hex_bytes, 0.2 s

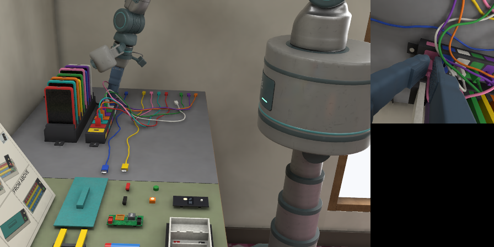R -225 485 1317, -24 97 -5, -1 -6 -100, 6. Base. Camera 539, 2 40 91, 100 -4 0

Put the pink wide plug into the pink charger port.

7FF8008007FE80C800FFF800800800
